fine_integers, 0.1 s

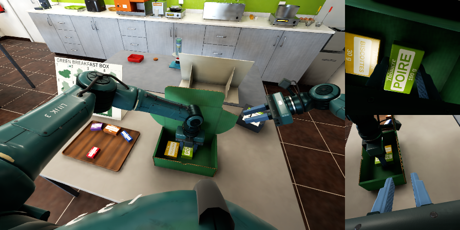R 535 -183 217, 4 80 -60, 100 -1 5, 30. L 461 20 43, 0 0 -100, 0 -100 0, 46. Base. Head 12 45. Camera 109 17 601, 69 15 -71, 21 -98 0
53548,-18272,21731,-16688,-16939,-8822,3021,46133,2025,4309,-31389,37,-35,4560,0,0,0,2105,7861

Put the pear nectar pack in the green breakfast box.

53529,-18305,21711,-16684,-16935,-8826,3021,46189,2242,2009,-31389,37,-35,6060,-17,5,0,2079,7836
